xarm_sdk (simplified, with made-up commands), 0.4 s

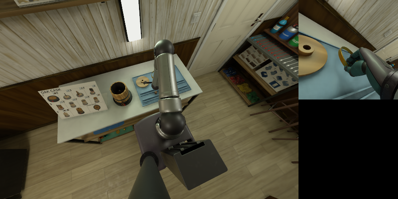R 576 -154 68, 28 -20 -94, 85 -40 34, 0, tips 16 41 124, 20 56 126, 4 51 125, -12 51 122, -27 50 109. Base. Camera 2 133 919, 40 -15 -90, -35 -94 0
arm.set_servo_cartesian([576.1, -153.6, 68.2, 160.3, 3.2, 63.9])
arm.set_gripper_position(0)
arm.move_thumb(15.7, 40.8, 123.5)
arm.move_index(20.2, 56.0, 125.6)
arm.move_middle(4.3, 51.4, 125.0)
arm.move_ring(-12.4, 50.9, 122.2)
arm.move_little(-27.1, 49.8, 108.7)
base.move(0.0, 0.0, 0.0)

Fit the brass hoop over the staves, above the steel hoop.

arm.set_servo_cartesian([560.4, -100.4, 129.4, 157.4, 3.6, 65.5])
arm.move_thumb(15.7, 55.8, 117.5)
arm.move_index(20.0, 44.3, 120.9)
arm.move_middle(4.7, 48.5, 122.8)
arm.move_ring(-11.7, 46.7, 120.1)
arm.move_little(-27.2, 50.2, 109.2)
base.move(0.0, -0.1, 0.0)
